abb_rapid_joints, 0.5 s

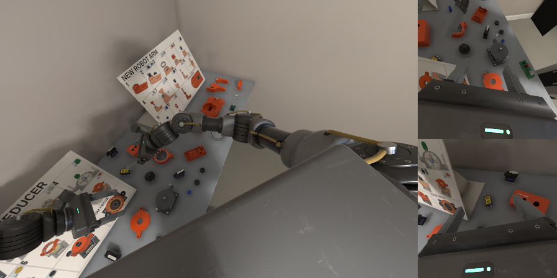R joints 51 12 -69 84 -38 -19 -122, 545 122 133, 24 77 -58, 94 -33 -4, 110. L joints 16 60 -33 130 -54 -5 -127, 361 199 160, 16 -75 -64, -98 -21 0, 74. Torso joints 779. Base. Camera 115 -31 714, 51 -25 -82, -44 -90 0
T_ROB_R: MoveAbsJ [50.6,11.7,-69.1,84.3,-38.4,-18.5,-122.4], vmax, fine, tool0;
T_ROB_R: g_MoveTo 110.0;
T_ROB_L: MoveAbsJ [15.9,59.8,-33.2,130.1,-53.8,-4.9,-127.2], vmax, fine, tool0;
T_ROB_L: g_MoveTo 74.1;
Set_torso [779.3];
Set_base [0.0,0.0,0.0];

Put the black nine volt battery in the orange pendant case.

T_ROB_R: MoveAbsJ [53.2,10.9,-73.1,83.2,-38.2,-19.5,-121.7], vmax, fine, tool0;
